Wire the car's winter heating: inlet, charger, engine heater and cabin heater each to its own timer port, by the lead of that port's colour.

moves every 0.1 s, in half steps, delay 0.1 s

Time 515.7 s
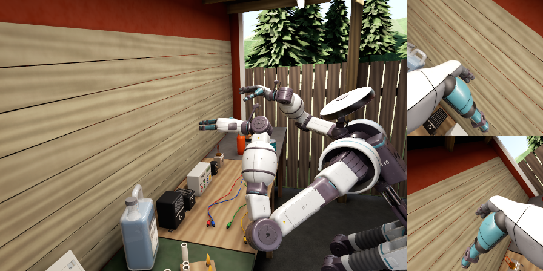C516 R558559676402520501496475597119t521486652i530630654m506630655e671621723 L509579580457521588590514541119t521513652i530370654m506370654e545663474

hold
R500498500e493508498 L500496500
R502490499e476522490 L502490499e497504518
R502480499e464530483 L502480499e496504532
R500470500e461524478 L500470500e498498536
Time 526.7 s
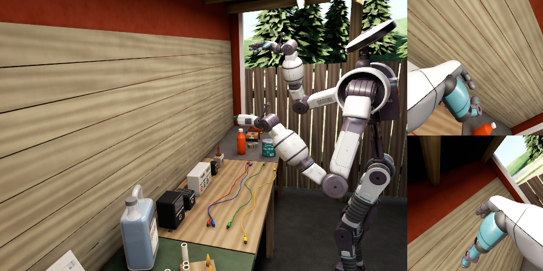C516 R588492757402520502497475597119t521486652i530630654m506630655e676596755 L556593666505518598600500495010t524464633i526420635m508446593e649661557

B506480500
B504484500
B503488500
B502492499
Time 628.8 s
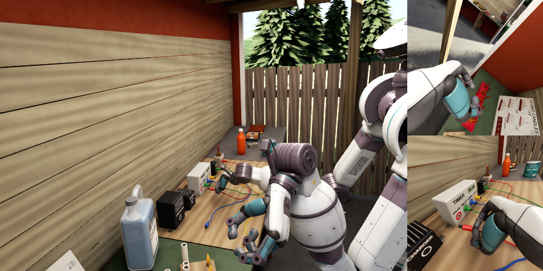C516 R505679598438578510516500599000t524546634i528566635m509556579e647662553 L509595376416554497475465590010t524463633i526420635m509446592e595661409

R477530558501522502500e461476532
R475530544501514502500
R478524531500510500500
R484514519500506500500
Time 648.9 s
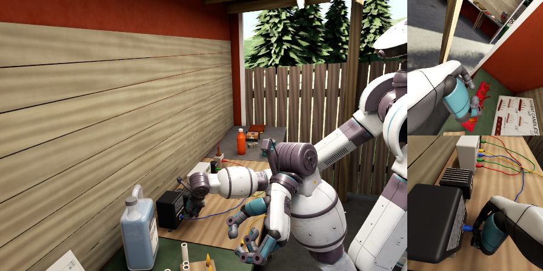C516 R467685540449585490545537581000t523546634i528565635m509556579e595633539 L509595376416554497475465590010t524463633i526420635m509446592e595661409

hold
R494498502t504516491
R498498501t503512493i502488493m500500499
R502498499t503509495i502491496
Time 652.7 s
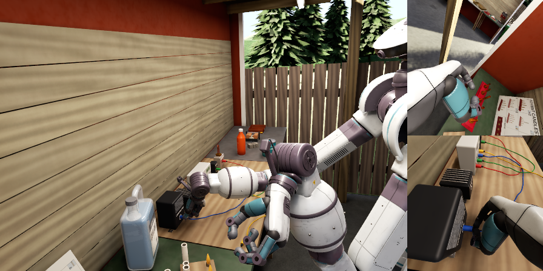C516 R467684540449585490545537581000t523546634i528566636m509555580e596634539 L508596376416554497475465590010t524463633i526420635m509446592e595661409

R487496506
R479494508
R475494509
R473494507
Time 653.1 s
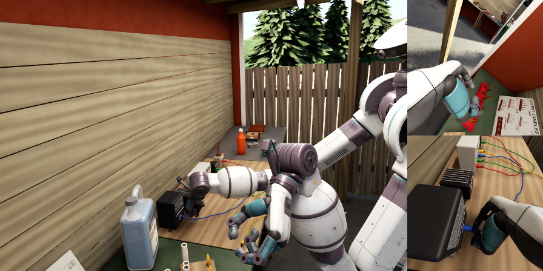C516 R467684540450586490545537581000t523547634i528566636m509556579e595633538 L509595376416554497475465590010t524463633i526420635m509446592e595661409

R473498507
R475500507
R476500511
R477500513
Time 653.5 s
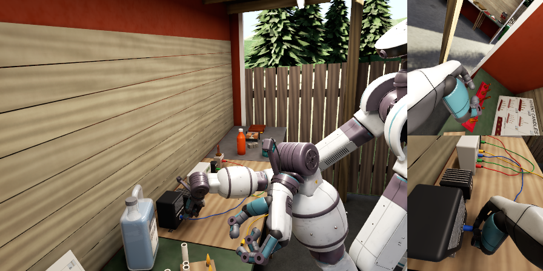C516 R467684540449586490546537581000t522547634i528567636m509556579e594633538 L510595376416553497475465590010t524463633i526420635m509446592e595661409

R477498513e486480508
R475496513e483480507
R474496511
R475498509
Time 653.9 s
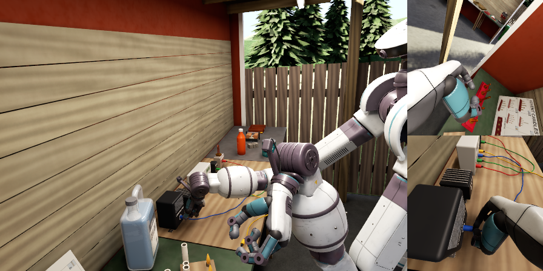C516 R467684540449585490546537581000t522547634i528567636m509556579e594632539 L509595376416554497475465590010t524463633i526420635m509446592e595661409

R483498507
R491498505
hold
R491498505
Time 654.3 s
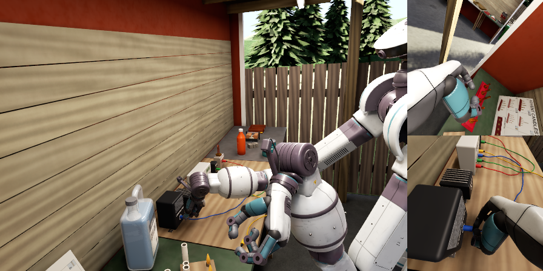C516 R467684540449585490545537581000t522547634i528567636m509556579e595633539 L509595376416554497475465590010t524463633i526420635m509446592e595661409

hold
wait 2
Rt504515491i503484490
R493498504t503505496i501495495m500499506
R495498504t502493500i499508498m500499510
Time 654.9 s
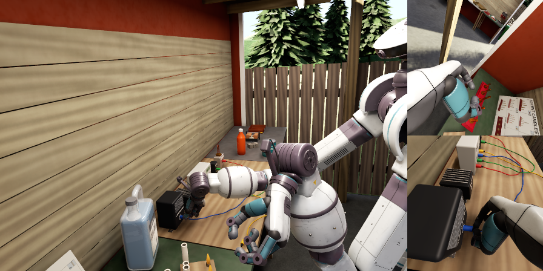C516 R467684540449585490545537581000t522547634i528567636m509556579e595633539 L509595376416554497475465590010t524463633i526420635m509446592e595661409

R496498501t502490500i498513500m499501509
R498496501t502489501i498514501m499500507
R502494499t502491501i499507501m500499505
R510488497t500498500i500501500
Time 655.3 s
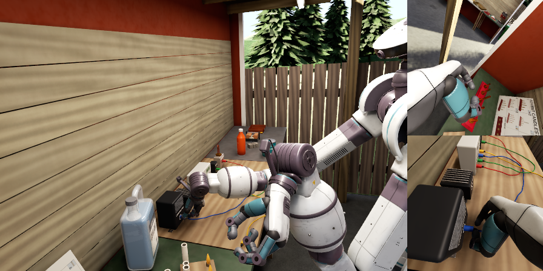C516 R466684540449585490545537581008t524538633i526579635m508556590e595633539 L508596377416554497475465590010t524463633i526420635m509446592e595661409

R517478495
R525462491
R530452488500496500500
R538456481502484501500
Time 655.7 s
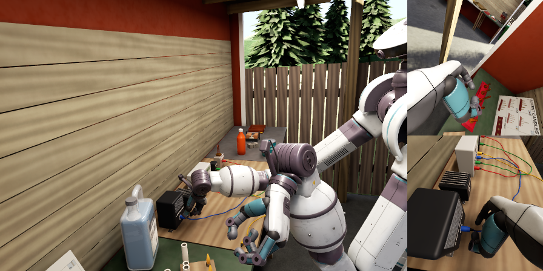C516 R470680539449585490545537581010t524536633i526580635m509554593e597635540 L508596376416554497475465590010t524463633i526420635m509446592e595661409

R549470476507474502500e551534540
R557488472509466504500e563538547
R557494472510462506500e563536549
R555502472509460504500e565532548
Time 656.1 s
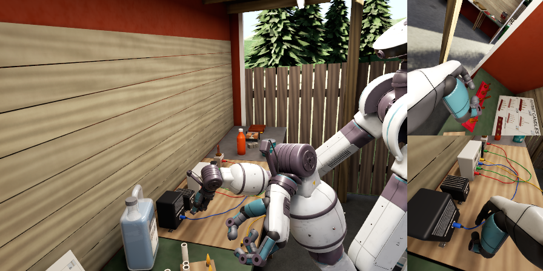C516 R479674535449585486532534589010t524536633i526580635m509554593e606641547 L509596376416554497475465590010t524463633i526420635m509446592e595661409

R555506472509460504500e563528549
R552502471509460504500e561522549
R552500471509460504500e560518550
R554504470509460504500e558514550
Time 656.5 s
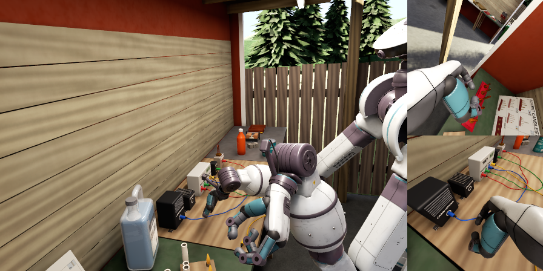C516 R490674529452585478505528596010t524536633i526580635m509554593e619647557 L509596376416554497475465590010t524463633i526420635m509446592e595661409

R553502473507460504500e558510552
R553502473507460504500e556504551
R553502473507460504500e554500551
R554504470509460504500e551498550
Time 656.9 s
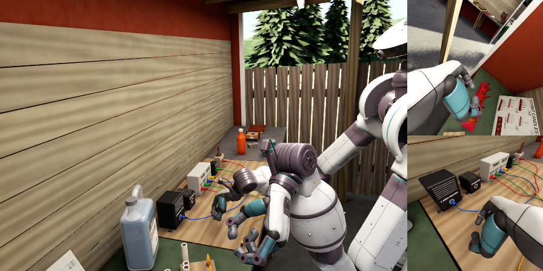C516 R501675523456585471478521595010t524536633i526580635m509554593e630649566 L509595376416554497475465590010t524463633i526420635m509446592e595661409

R552502471509460504500e549494551
R552504471509460504500e547492549
R553504473507460504500e545488550
R554510470507460504500e544488548
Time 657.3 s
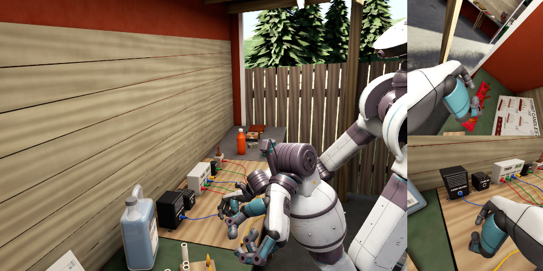C516 R512676517462586466452513587010t524536633i526580635m509554593e639648576 L509595376416554497475465590010t524463633i526420635m509446592e595661409

R550512472508460506500e542484546
R552520471509460504500e541484543
R552526471509462504500e538484541
R549528474507464504500
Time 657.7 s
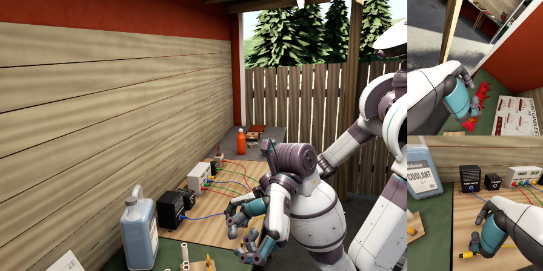C516 R523678510470588463430506571010t524536633i526580635m509554593e648646585 L509595376416554497475465590010t524463633i526420635m509446592e595661409

R541528476505468505500
R531522483505476503500
R522516488502484501500
R511508495
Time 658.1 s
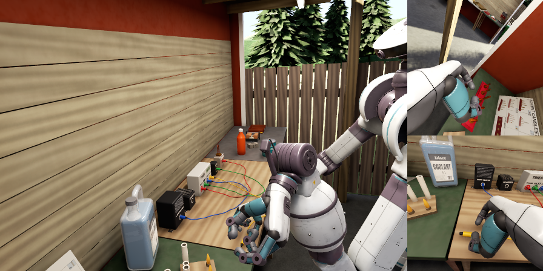C516 R532684505475589462416500555010t524536633i526580635m509554593e654643591 L509595376416554497475465590010t524463633i526420635m509446592e595661409

R504504499500496500500
hold
hold
hold
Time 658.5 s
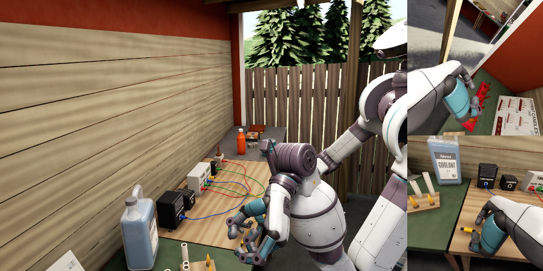C516 R534685505477589461414500551010t524536633i526580635m509554593e655643592 L509595376416554497475465590010t524463633i526420635m509446592e595661409

R490510503500502500500
R485522504500504500500
R486530502499504498500
R490530503500504500500e497506490
R496526501
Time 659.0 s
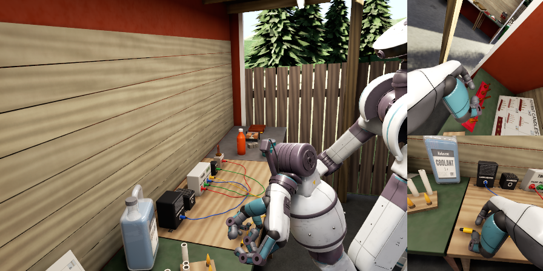C516 R532689505476589461415500553010t524536633i526580635m509554593e655644590 L509596376416554497475465590010t524463633i526420635m509446592e595661409

R498520501
R502512499
hold
R500502500
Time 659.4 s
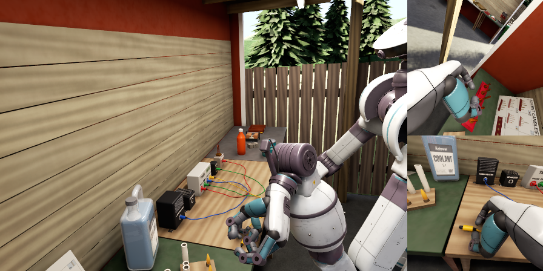C516 R531693505476589462416500554010t524537633i526580635m509554593e655645589 L509595376416554497475465590010t524463633i526420635m509446592e595661409

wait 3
R498504501
R498506501
hold
hold
Rt499500501
hold
Rt499503501i500497500
R496504501500498500500t500504501i501495500
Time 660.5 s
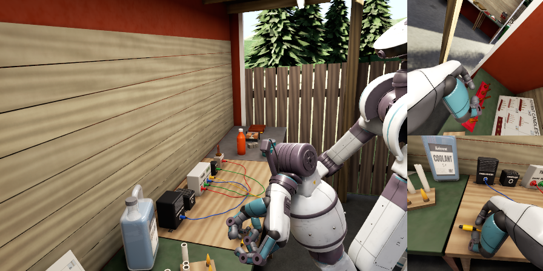C516 R531693505476589462416500554010t525537633i526580635m509554593e655645589 L509595376416554497475465590010t524463633i526420635m509446592e595661409

R496504501500496500500i501495500
Rt499503500i500495500
Rt499502500i500495500
Rt499503500i500495500
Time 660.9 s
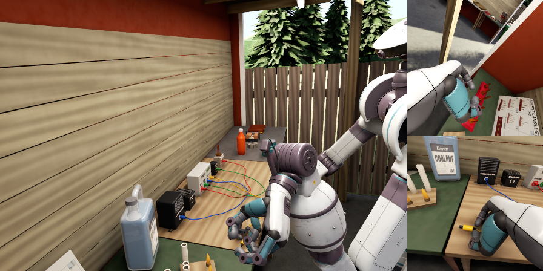C516 R531693505477589461415500552003t525541633i527573635m509554593e655644589 L509595376416554497475465590010t524463633i526420635m509446592e595661409

Rt499503500i501495500
Rt499504500i501495500
Rt499504500i500496500
Rt499504500i500499500
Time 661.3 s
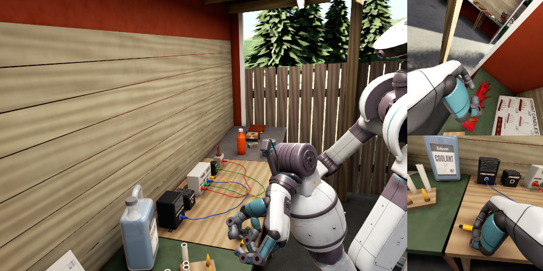C516 R531693505477589461415500552000t525544633i528567636m509554593e655644589 L509595376416554497475465590010t524463633i526420635m509446592e595661409

Rt499500500i500499499
Rt500502499i501496498m500500498
Rt500504498i501494497m500499496
R498502501t500505498i501494497
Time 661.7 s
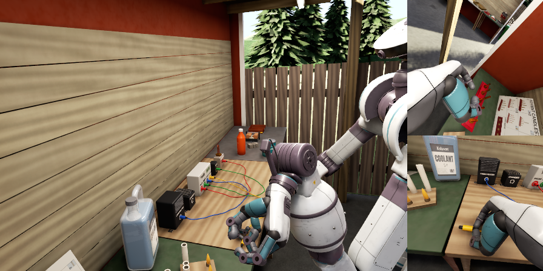C516 R531693505477589461415500552000t525544633i528566635m509554592e655644589 L509595376416554497475465590010t524463633i526420635m509446592e595661409

R499488502500502500500m500500496
R495468504498506501500m500500496
R479450514496514501500m500500496
R459444526494522502500t500503499i500497499m500500496e475498492
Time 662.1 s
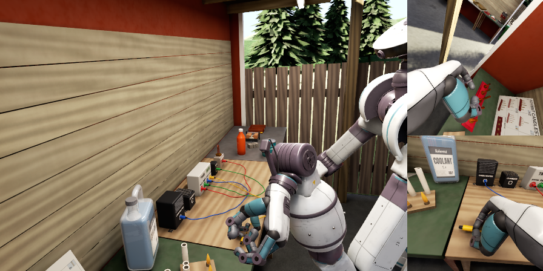C516 R530689506475589461416501554000t524544633i528566635m509554586e654644589 L509595377416554497475465590010t524463633i526420635m509446592e595661409

R440452539492530502500m500500496e467500484
R428460549490536503500m500501498e463504477
R426468556490538503500i501496498m500501499e465510470
R435472557491540505500t501505498m500501499e467512470
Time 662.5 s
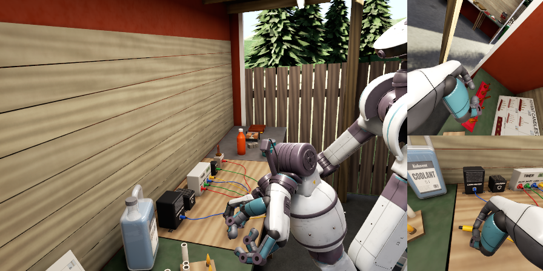C516 R518679514466586462429503571000t524544633i528566636m509554582e649644587 L509595376416554497475465590010t524463633i526420635m509446592e595661409

R446478559491540505500i501495498m500501498e475512472
R456484560491540505500t501506497i501495497m500501497e480510472
R465490562491538505500i501494497
R474498563492538502500t500507497
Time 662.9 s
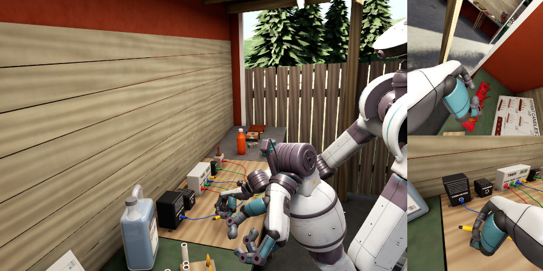C516 R506675526454582467451508587000t524544633i528565636m509556580e643646581 L509595376416554497475465590010t524463633i526420635m509446592e595661409

R482504563492538502500m500500499
R487504564491540505500
R493508564490540503500e499512482
R493508564490540503500e496508485
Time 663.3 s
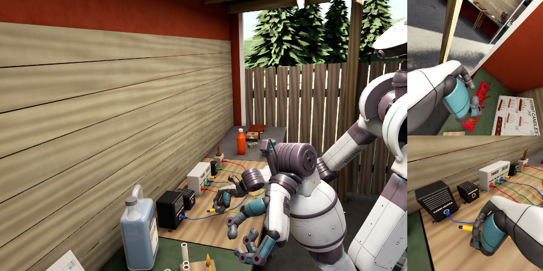C516 R502675540445579474475514596000t524544633i528565636m509556579e642649576 L509595376416554497475465590010t524463633i526420635m509446592e595661409

R493506566492538502500
R493510566492538502500
R495510564492538502500
R493510564491540505500e486506479
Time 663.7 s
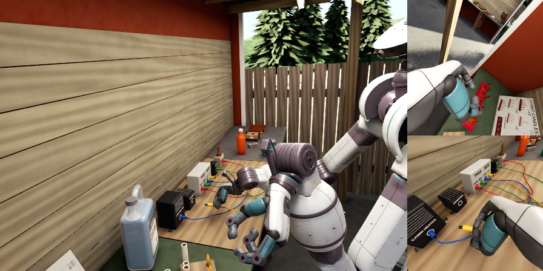C516 R501677553438577484500520598000t524544633i528565636m509556579e641651573 L509595376416554497475465590010t524463633i526420635m509446592e595661409

R489510565491538505500
R482514563492536502500
R470520558494530502500t501506498
R460524551494526502500t501506497
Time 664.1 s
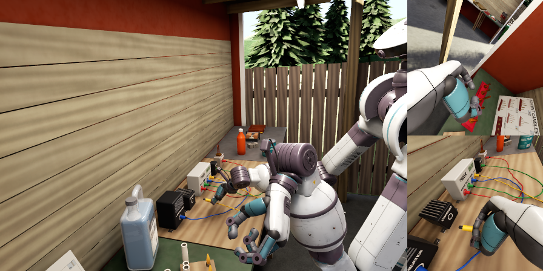C516 R498679567434575496524527593000t524544633i528565636m509556579e638652569 L509595376416554497475465590010t524463633i526420635m509446592e595661409

R457526539496518501500e456488483
R461526532498514501500e459486487
R466522526500510500500
R472516518498506501500
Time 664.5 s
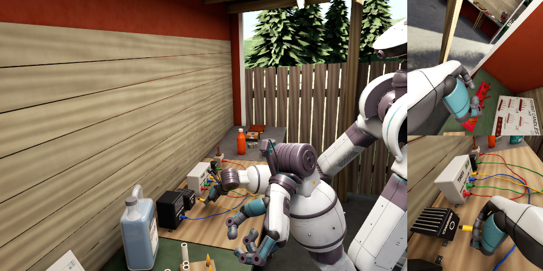C516 R490685575433575502535530589000t524544633i528565636m509556579e630650565 L508596376416554497475465590010t524463633i526420635m509446592e595661409

R484508509
hold
Rt500504498i500496498
Rt500503499i500497499m500500502
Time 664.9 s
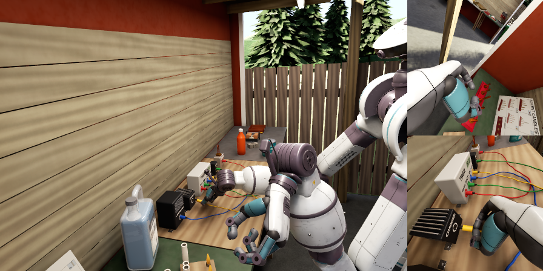C516 R486686577433574502537530588000t524544633i528565636m509556579e626648563 L509596376416554497475465590010t524463633i526420635m509446592e595661409

Rm500499503
R494498502m500499504
R487496504502496501500
R483496505
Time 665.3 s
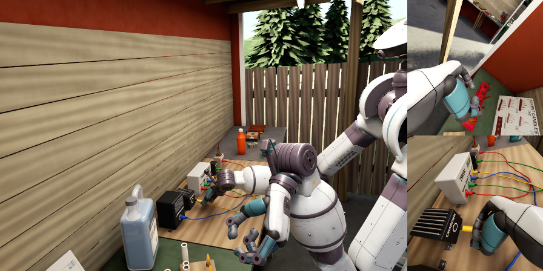C516 R486686577433574502537530588000t524544634i528565636m509555582e626648563 L509595376416554497475465590010t524463633i526420635m509446592e595661409

R487502506
R491504505
R495506504
R499506502
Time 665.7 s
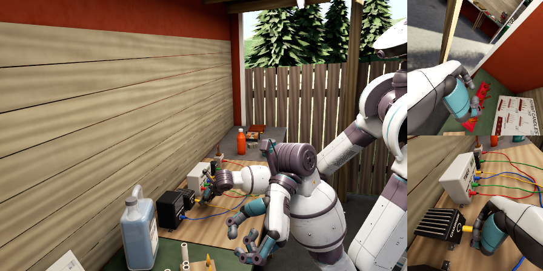C516 R483686578433574502535530589000t524544634i528565636m509555583e624647563 L509595376416554497475465590010t524463633i526420635m509446592e595661409

R499506502
R499506502499500498500
R497504503499500496500
R496502501498502492500
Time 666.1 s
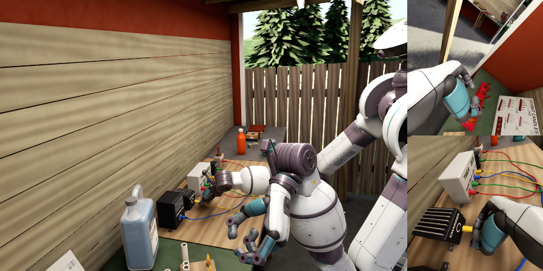C516 R483687578433575502535529589000t524544634i528565636m509555583e624647563 L509595376416554497475465590010t524463633i526420635m509446592e595661409

R498502501497502490500
R498502501497502488500
R499500502494504487500
R496494499494504485500
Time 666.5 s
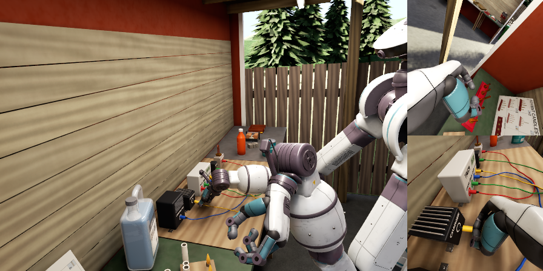C516 R483688579438579501538529588000t524544634i528565636m509555583e620646562 L509596376416554497475465590010t524463633i526420635m509446592e595661409

R495488497493506481500e462474496
R495482495493506481500t501505498i501496498
R493480498495504481500
R493486498496502485500t501506497i501495497m500501498
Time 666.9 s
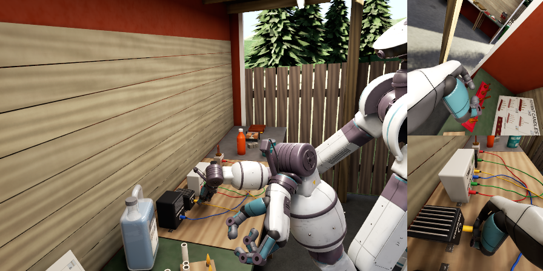C516 R483686578448585499545528585000t523544634i528565636m509555583e614641561 L509595376416554497475465590010t524463633i526420635m509446592e595661409

R494490500498502492500m500501497
Rt501506497i501493496
Rm500500498
hold
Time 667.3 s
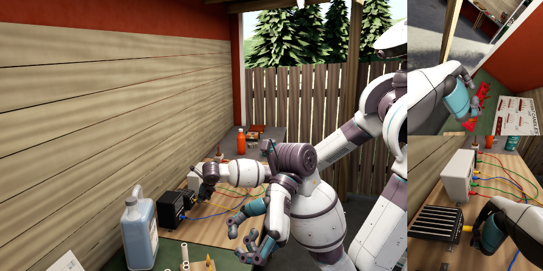C516 R483684578453588499547527584000t524545634i528566636m509556580e609639560 L509595376416554497475465590010t524463633i526420635m509446592e595661409

R496500501t502508496i502492495
R494502502t502513493i503487492m500500501
R492504502t503518490i504483489
R487502504m499500500
R481502505m500500499
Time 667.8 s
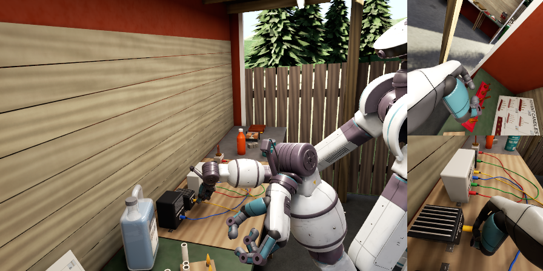C516 R482685578453588499547527584000t523545634i528565635m509556580e609638560 L509595376416554497475465590010t524463633i526420635m509446592e595661409

R477500508
R474500509
R475500509
hold
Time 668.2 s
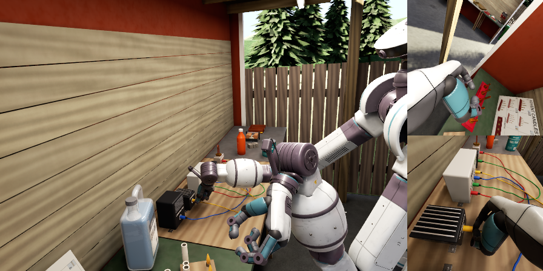C516 R480685579453588499548527584000t523545634i528565635m509556579e607637559 L509595376416554497475465590010t524463633i526420635m509446592e595661409

R487498504
R492498502
hold
hold
hold
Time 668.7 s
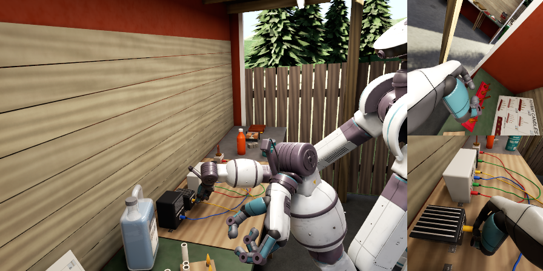C516 R480685579453588499547527584000t523545634i528565635m509556579e608637559 L509595376416554497475465590010t524463633i526420635m509446592e595661409

hold
hold
R496498499t503514493i503487493m500501499
R498498499t503510495i502491495
R501498498t502508496i501493497m500500499
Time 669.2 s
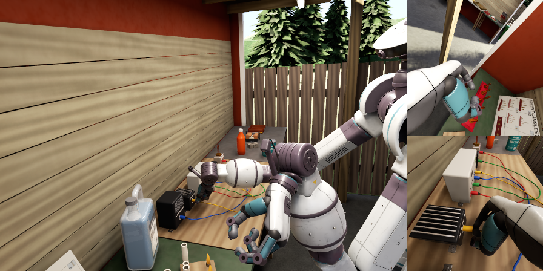C516 R480685579453588499547527584000t523545634i528565635m509556579e608637559 L509595376416554497475465590010t524463633i526420635m509446592e595661409

R503498497t502506497i501494497
R503500497t502505497i501495498
R503500497t502504498i501496498m500500501
Rt501504498m500499503
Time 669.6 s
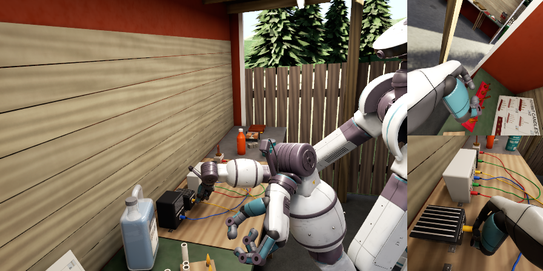C516 R481685579452588498547527584000t523545634i528565636m509556578e608638559 L508596377416554497475465590010t524463633i526420635m509446592e595661409

Rt501503498i500497498m500499505
Rm500499505
Rt501505498i501495498m500499505
Rm500500504
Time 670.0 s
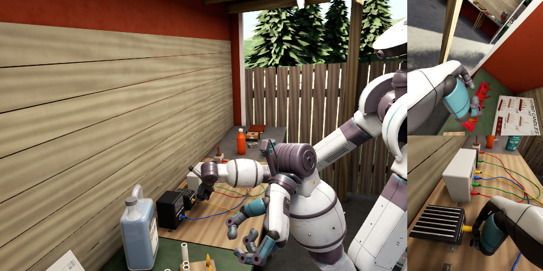C516 R481685579453588498547527584000t524544634i528565635m509555583e608638559 L508596377416554497475465590010t524463633i526420635m509446592e595661409

R499500498m500500503
R494500502m500500502
R487500504
R483500505t501506497
